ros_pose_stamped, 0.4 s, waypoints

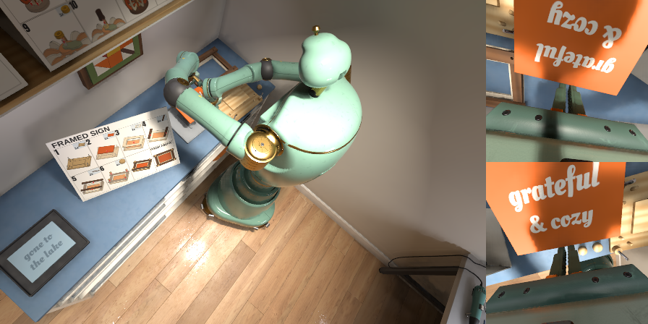R 378 92 866, 1 0 -100, -2 -100 0, 6. L 525 85 867, -1 -1 -100, 2 100 -1, 7. Base. Camera -4 657 1986, 8 -42 -90, -71 -66 24
right_pose: {position: {x: 0.3784, y: 0.0923, z: 0.8665}, orientation: {x: 1.000, y: -0.009, z: 0.005, w: 0.001}}
right_gripper: {position: 0.0058}
left_pose: {position: {x: 0.5252, y: 0.0855, z: 0.8671}, orientation: {x: -0.008, y: -1.000, z: 0.003, w: 0.003}}
left_gripper: {position: 0.0065}
base: {forward: 0.0000, left: 0.0000, turn_left: 0.000}

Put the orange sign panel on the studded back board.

right_pose: {position: {x: 0.3826, y: 0.0903, z: 0.8677}, orientation: {x: 1.000, y: -0.005, z: 0.013, w: 0.001}}
right_gripper: {position: 0.0078}
left_pose: {position: {x: 0.5211, y: 0.0843, z: 0.8669}, orientation: {x: -0.012, y: -1.000, z: 0.003, w: 0.010}}
left_gripper: {position: 0.0082}
base: {forward: -0.0048, left: 0.0030, turn_left: -0.047}
